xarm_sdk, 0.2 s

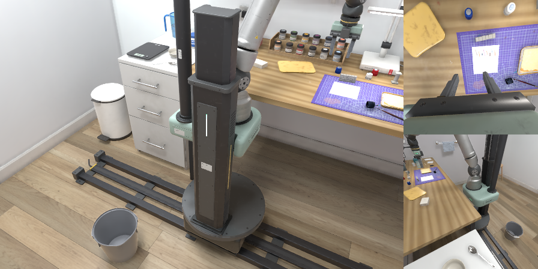R 428 -309 908, 0 0 -100, -1 -100 0, 57. Camera -878 -371 1389, 69 39 -61, 48 -88 -1
arm.set_servo_cartesian([428.4, -308.7, 908.3, -179.9, 0.1, -0.4])
arm.set_gripper_position(440)

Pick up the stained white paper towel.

arm.set_servo_cartesian([425.5, -346.9, 874.3, -179.9, 0.1, -0.4])
arm.set_gripper_position(348)
